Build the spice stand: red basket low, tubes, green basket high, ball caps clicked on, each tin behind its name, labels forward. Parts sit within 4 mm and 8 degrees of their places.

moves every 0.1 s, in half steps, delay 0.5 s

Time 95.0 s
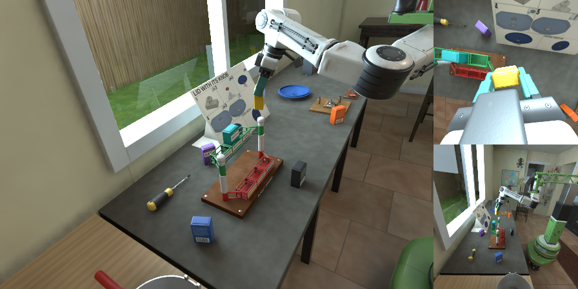C533 R523587461467594511530500595054e584552386

R474560415500512500500
R476568418500514500500
R477574420498512501500e527532486
R478574425498512501500e523528491
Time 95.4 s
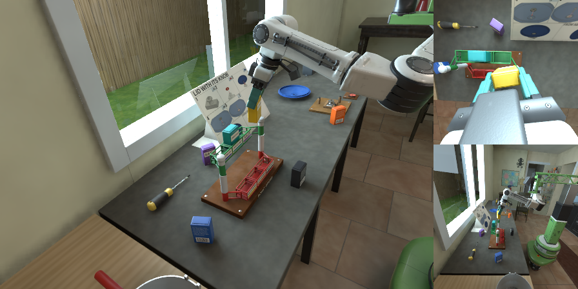C533 R516591440469594514541500591054e592558377

R477572427500512500500e518532499
R480566437500510500500e511528503
R485556448498508501500e507520503
R491540466
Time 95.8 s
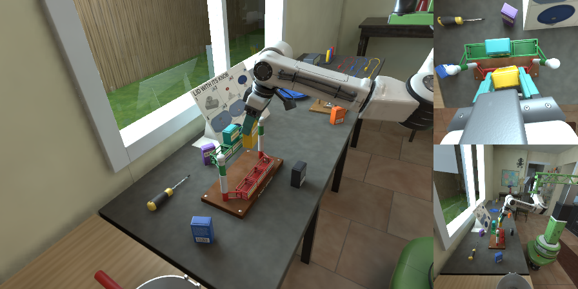C533 R510606422470594517549500587054e599566373

R495524480500502500500
R498510492
hold
hold
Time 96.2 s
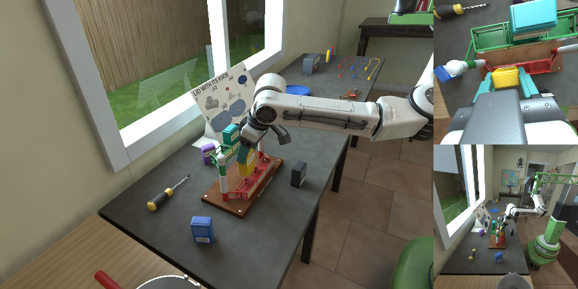C533 R506620409472594519556500583054e601571373

hold
R500506500
R500514500
R500524500
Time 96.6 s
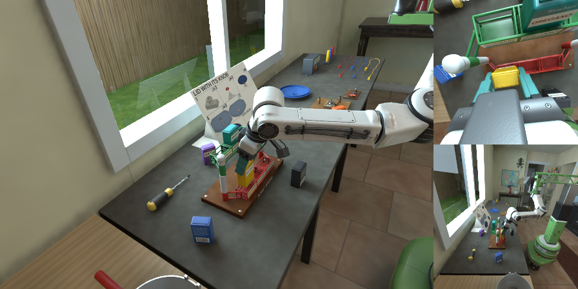C533 R505624406472594519557500582054e601573374

R500530500
R502536499
R502538499
R503528501
R501514502
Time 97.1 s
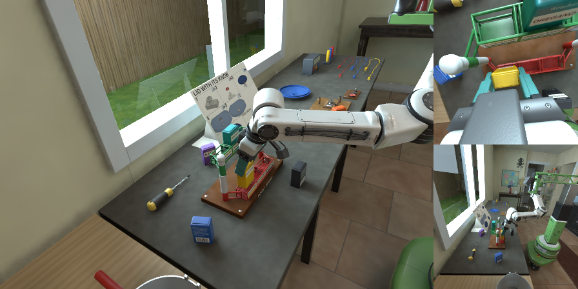C533 R505626406472594519556500583054e601574374

R500504500
hold
hold
R500500500500500500510
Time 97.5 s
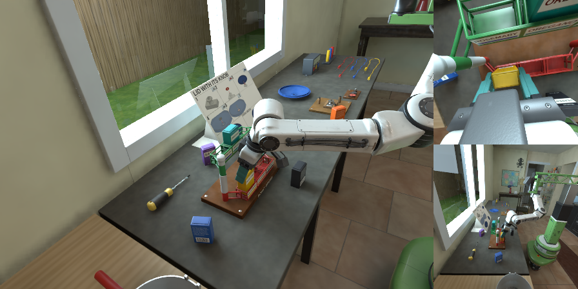C533 R505634406472594519556500583054e602578376

R500500500500500500505
hold
hold
hold
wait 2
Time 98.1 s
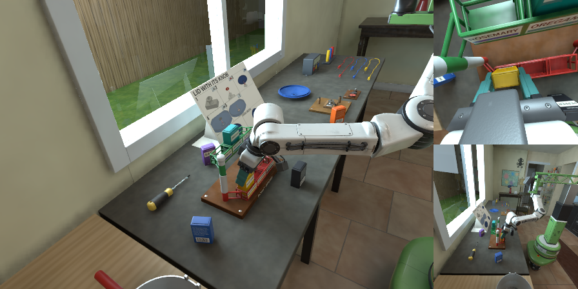C533 R505635406472594519556500583054e602578376

hold
R500486500
R500470500
R502446499e498470485
R501424502e497460483
R502404499e494452483
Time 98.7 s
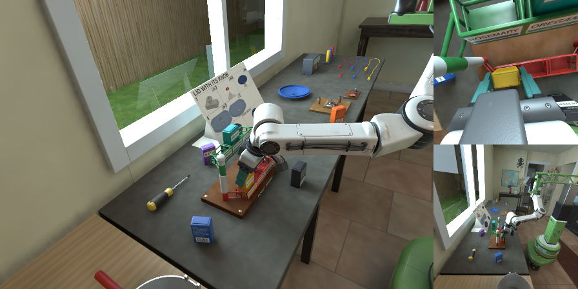C533 R505635406472594519556500583059e602578376

R504396502502498499500e494446483
R514410503502488496500e498458485
R526438508504476491500e503470486
R541476510505462485500
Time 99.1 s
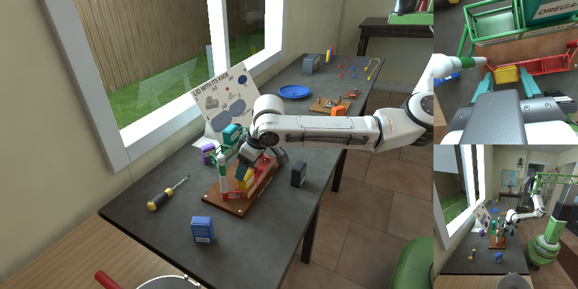C533 R505624406472594519556500583059e601573374

R555504513506450482497
R564528517506442480500
R571540520505438478500
R572544519504434476500e524526493
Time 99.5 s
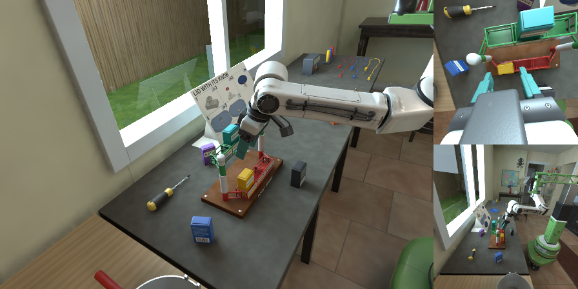C533 R508606407473595518549497587059e601564370

R572542519504432479500
R570542519502432480500
R571542520500432481500
R571544520499434482500
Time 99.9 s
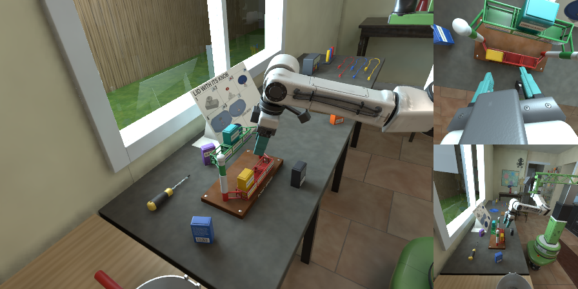C533 R521611410480597512509489599057e606568368

R570542519497436483500e521534504
R559538516496444486500e519528505
R548532513495454489500e514516501
R531524509496470493500e507500496
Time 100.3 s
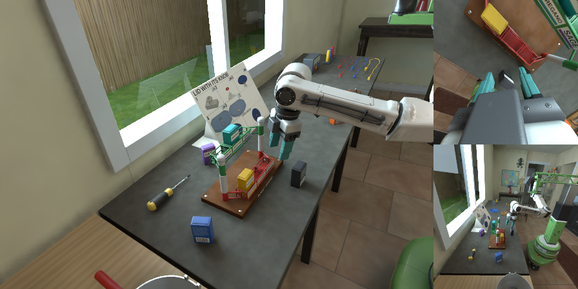C533 R536620414490599506459490591056e611575367

R519516505498484497500e503492493
R508508502499492498500
hold
hold
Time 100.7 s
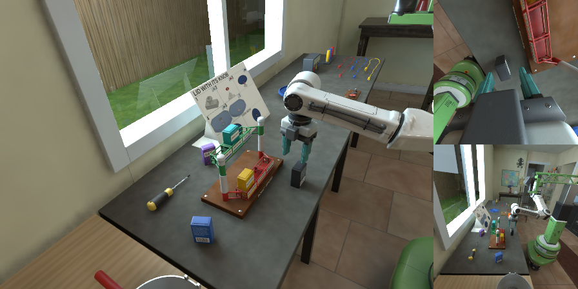C533 R549628417498600501425498567056e615581368

hold
R499510498
R499526498500502500500
R500540500
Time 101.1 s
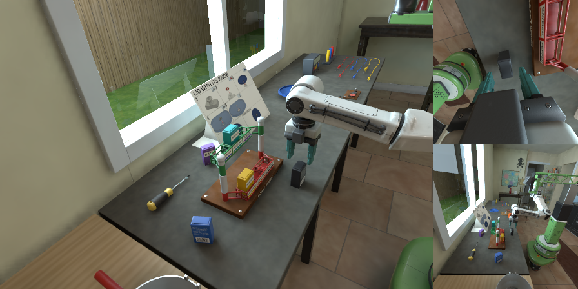C533 R551630418500600500420500560056e616581367

R501546502500500500460
R500538500500500500460
R500524500500500500460
R500510500
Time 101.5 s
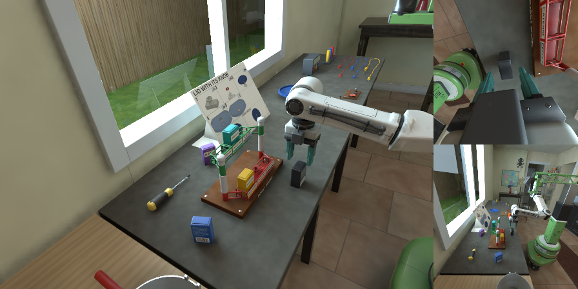C533 R551633418500600500420500561056e616582368

R500502500501500502460
R500500500501500502460
R500500500500500500465
hold
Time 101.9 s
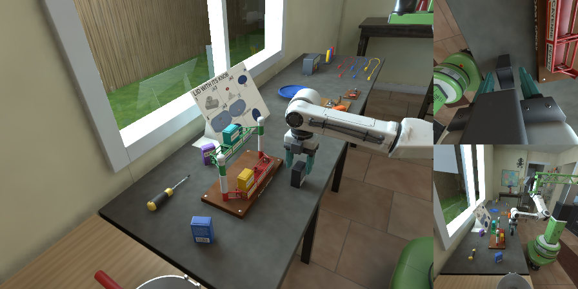C533 R551641418500600500421500561053e618586369

hold
hold
hold
R500492500500504500500
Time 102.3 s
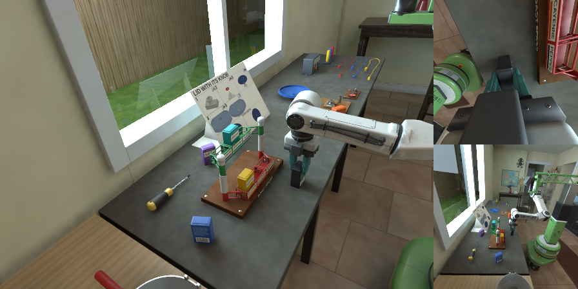C533 R551641418500600500421500561032e618586369

R498484501500508500500e494486494
R495476503500518500500e487478494
R491472508500532500500e481472495
R486470508500550500500e476468496
R483472510500562500500e473466498
R479476512500568500500e471466502
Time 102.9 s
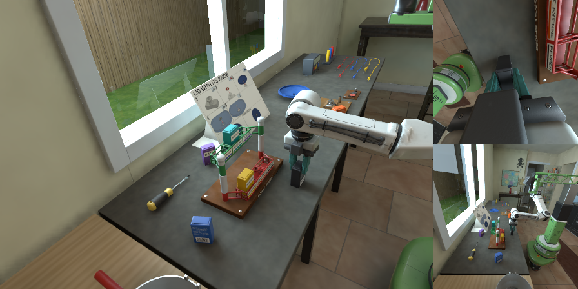C533 R551640418500600500422500563031e617585369

R479480512500572500500e472468503
R478480513500574500500e473470505
R477480512500574500500e473470505
R479480512500574500500e474470507
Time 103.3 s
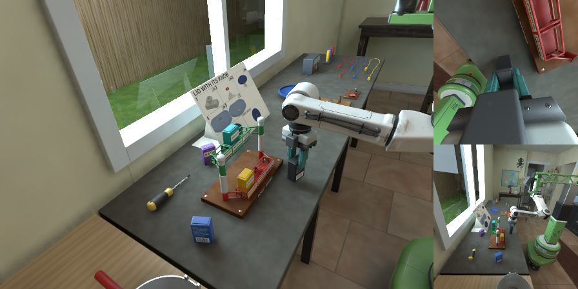C533 R548634420500600500448500585031e613578368

R479480512500572500500e476474507
R478478513500572500500e475472508
R478482513500574500500e474474511
R479484512500574500500e477474509
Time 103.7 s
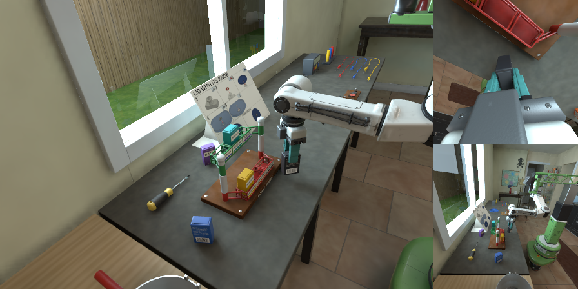C533 R543630422500600500499500600031e606572369

R479486512501574502500e480478510
R479488512501574502500e479482512
R479492512500574500500e479486515
R479496512500572500500e479486515
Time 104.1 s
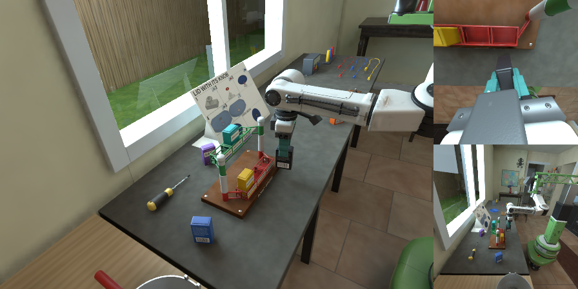C533 R539626425500600500551500586031e601566371

R478496511500572500500e479484515
R477496512500574500500e478488518
R478496513500574500500e482488516
R481496514501574502500e482488516
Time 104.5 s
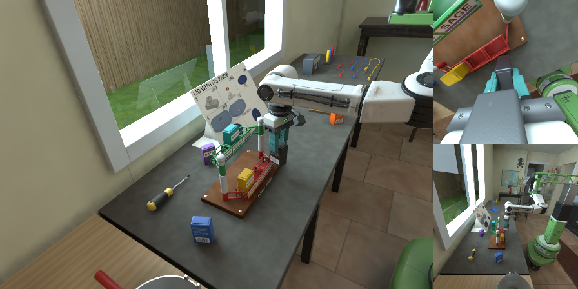C533 R534624428500600500588500547031e597562374

R481496511501570502500
R483498510500562500500
R485502509500552500500
R490504506500536500500
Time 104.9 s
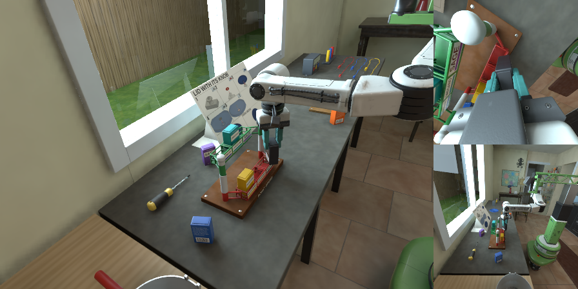C533 R530623431500600500600500495031e592559377

R495504503500520500500
R498502501
hold
hold
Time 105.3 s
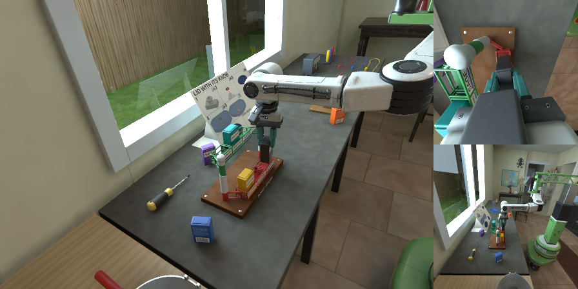C533 R526623433500600500587500451031e589558380

hold
R500506500
R500514500501500502500
R500524500
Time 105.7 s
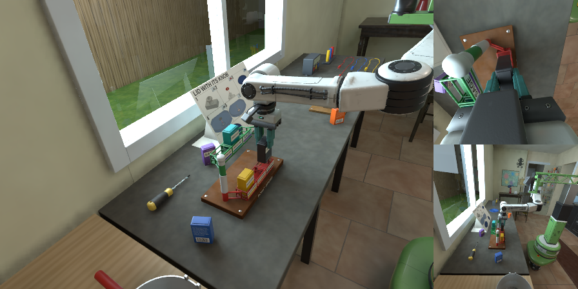C533 R525624434500600500583500444031e588558381

R502530499
R502536499e499514505
R502538499e500514504
R500528500
R500516500
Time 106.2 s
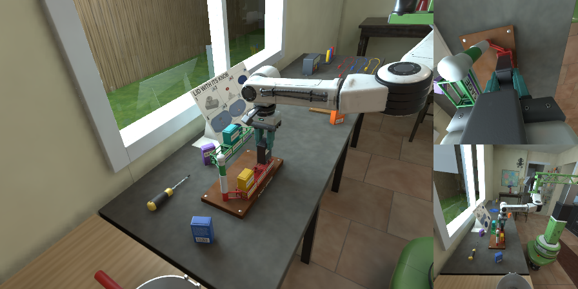C533 R525627434500600501583501444031e589560381

hold
hold
hold
R500498500498500501515
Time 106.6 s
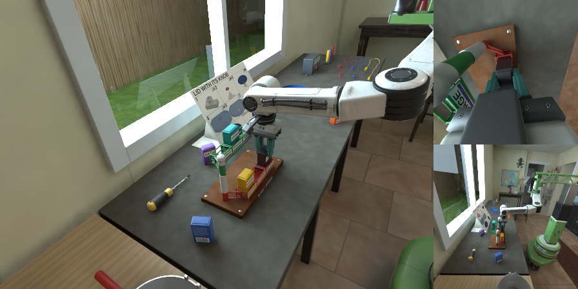C533 R525634433500600501583501444031e589563382

hold
hold
hold
hold
hold
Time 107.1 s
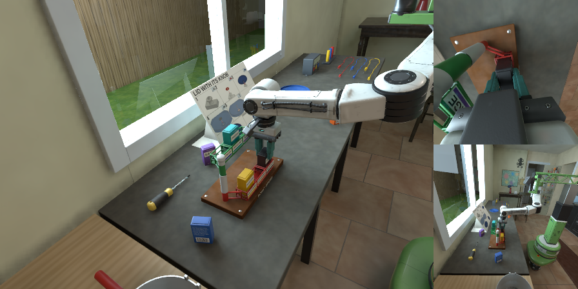C533 R525635433500600501583501444031e589564382

hold
hold
R501488502
R501474502
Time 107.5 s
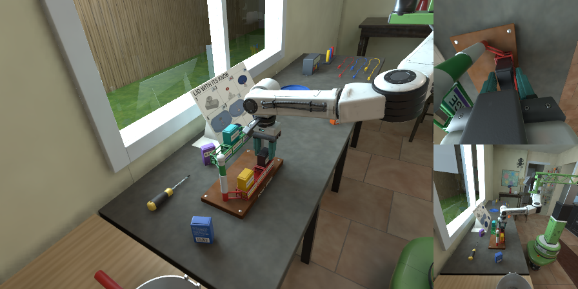C533 R525635433499600500583501444046e589563382

R503450501
R506432499
R516418500e505454481
R524420502
R537448503
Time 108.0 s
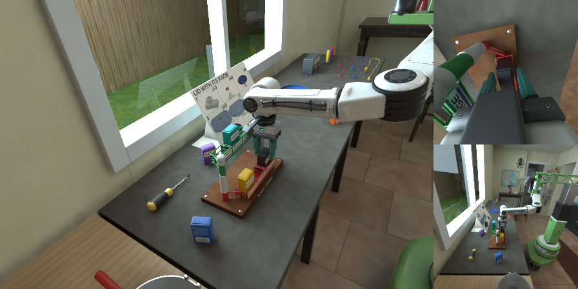C533 R525632434499600500583501444046e589562382

R544484504
R546520503
R543540502
R532540502
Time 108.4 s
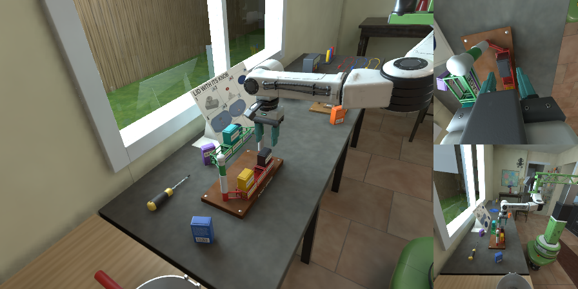C533 R528617434499600500583501444046e590554378

R520528502
R510514501
hold
hold
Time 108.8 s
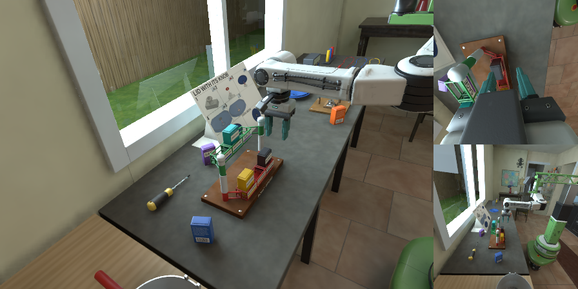C533 R537619434499600500583501444046e595556374

hold
B500503500
B499509500
B497517500
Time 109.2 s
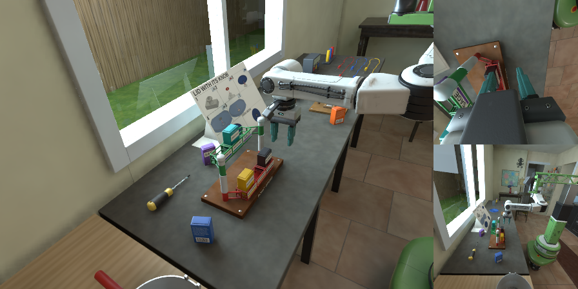C533 R540623434499600500583501444046e596558373

B496523500
B496528500
B496533500
B495538500
B494542500
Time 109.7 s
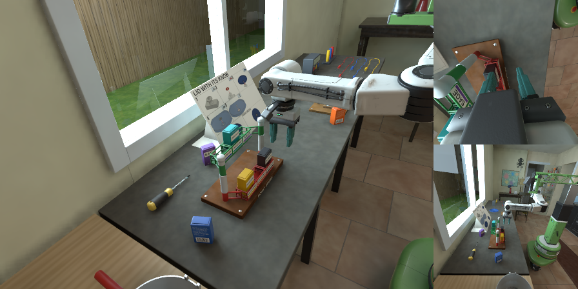C533 R538622431499600500583501444046e594558370

B493545500
B493546500
B493547500
B493547500
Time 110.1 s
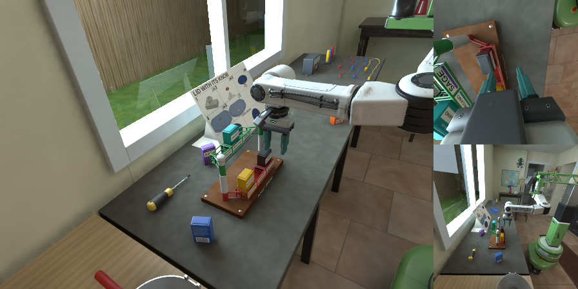C533 R530622419499600500583501444046e585558358

B493546500
B494544500
B495541499
B495537499
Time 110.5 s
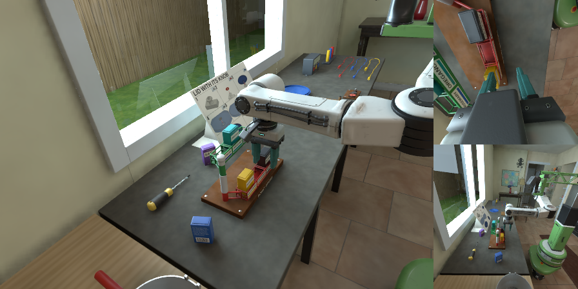C533 R518622402499600500583501444046e574558341

B495533500
B496527501
B497521500
B498515500
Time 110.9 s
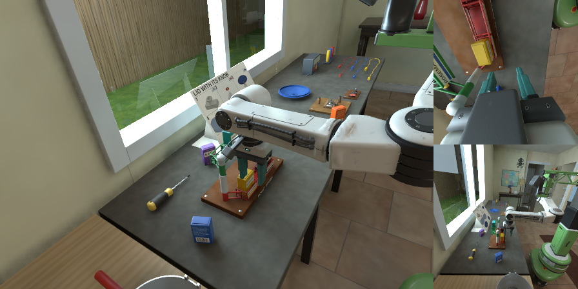C533 R507623386499600500583501444046e563558325

B499509500
hold
hold
hold
